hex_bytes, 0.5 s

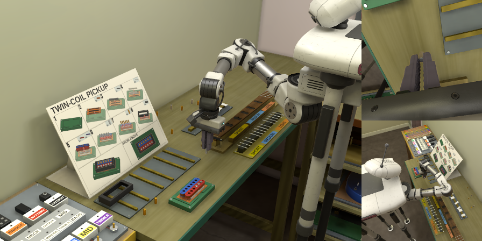R 115 810 1392, 0 100 0, -83 0 55, 7. Base. Camera 910, 1 45 89, 100 -3 0

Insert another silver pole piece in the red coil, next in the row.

D8463580C800800800F54800800800
